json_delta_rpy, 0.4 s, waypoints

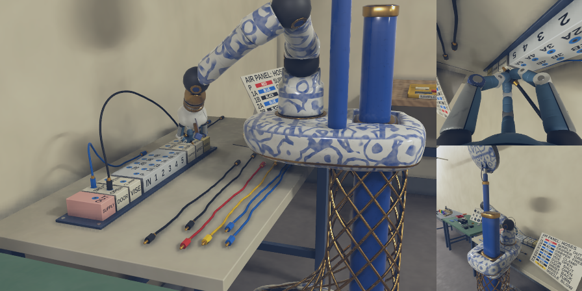R 389 116 128, 30 -53 -79, 95 9 30, 3, tips 0 -6 142, 12 2 144, -11 2 144. Base. Camera -128 1542 530, 27 -92 -27, -96 -28 -3

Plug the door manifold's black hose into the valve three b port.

{"arm": {"position": {"x": 25.3, "y": 54.3, "z": -1.1}, "rotation": {"roll": 12.9, "pitch": -18.7, "yaw": -14.8}, "grip": 0.05, "thumb": {"thumb_x": 0.0, "thumb_y": 11.6, "thumb_z": -8.3}, "index": {"index_x": -23.2, "index_y": -9.0, "index_z": -16.4}, "middle": {"middle_x": 23.7, "middle_y": -9.1, "middle_z": -17.6}}, "base": {"forward": 0.0, "left": -0.1, "turn_left": 0.0}}
